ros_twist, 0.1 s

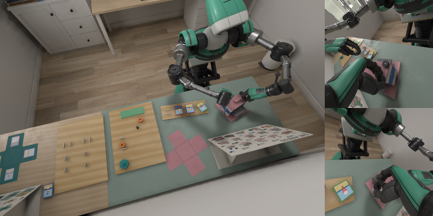R 517 -135 154, 0 0 -100, -66 75 1, 17, tips 14 31 124, 23 62 125, 6 64 125, -11 43 56, -22 42 51. L 543 63 123, 0 0 -100, 48 88 0, 19, tips 17 -30 124, 24 -65 125, 7 -63 125, -10 -43 56, -22 -42 51. Base. Camera 887 -567 1021, -43 8 -90, 25 97 -4

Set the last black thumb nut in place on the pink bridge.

right_twist: {linear: {x: 0.000, y: 0.000, z: 0.000}, angular: {x: 0.00, y: 0.00, z: 0.00}}
right_gripper: {position: 0.002}
right_thumb: {thumb_x: 0.000, thumb_y: 0.000, thumb_z: 0.000}
right_index: {index_x: 0.000, index_y: 0.000, index_z: 0.000}
right_middle: {middle_x: 0.000, middle_y: 0.000, middle_z: 0.000}
right_ring: {ring_x: 0.000, ring_y: 0.000, ring_z: 0.000}
right_little: {little_x: 0.000, little_y: 0.000, little_z: 0.000}
left_twist: {linear: {x: 0.000, y: 0.000, z: 0.000}, angular: {x: 0.00, y: 0.00, z: 0.00}}
left_gripper: {position: 0.021}
left_thumb: {thumb_x: -0.001, thumb_y: 0.009, thumb_z: 0.002}
left_index: {index_x: -0.004, index_y: -0.010, index_z: 0.002}
left_middle: {middle_x: 0.000, middle_y: 0.000, middle_z: 0.000}
left_ring: {ring_x: 0.000, ring_y: 0.000, ring_z: 0.000}
left_little: {little_x: 0.000, little_y: 0.000, little_z: 0.000}
cmd_vel: {linear: {x: 0.000, y: 0.000}, angular: {z: 0.00}}
